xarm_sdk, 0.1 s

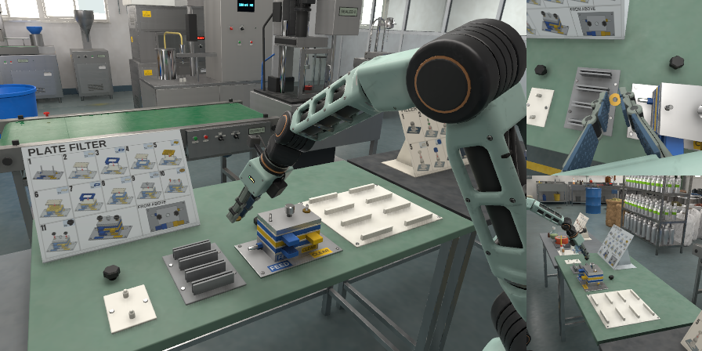R 630 109 147, 53 16 -83, 27 -96 0, 20. Base. Camera -54 510 577, 76 -52 -39, -56 -83 2
arm.set_servo_cartesian([630.4, 108.5, 147.3, -179.7, -33.6, 15.8])
arm.set_gripper_position(121)
base.move(0.0, 0.0, 0.0)

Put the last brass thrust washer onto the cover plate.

arm.set_servo_cartesian([626.6, 52.7, 155.3, -179.7, -33.6, 14.3])
arm.set_gripper_position(93)
base.move(-0.1, -0.1, 0.0)
